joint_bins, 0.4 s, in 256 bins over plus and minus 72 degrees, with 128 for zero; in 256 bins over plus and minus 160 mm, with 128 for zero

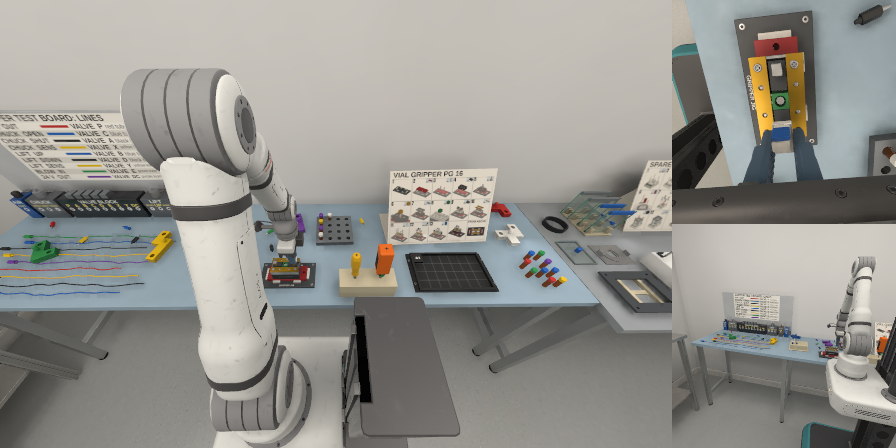R joints 89 19 132 0 30 -88, 69 -378 114, 0 0 -100, -1 -100 0, 17. Torso joints 525. Base. Head -90 46. Camera -77 69 738, 0 -70 -72, -100 0 0

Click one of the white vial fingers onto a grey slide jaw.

128 130 128 128 125 127 0 128 128 128 128 128 128
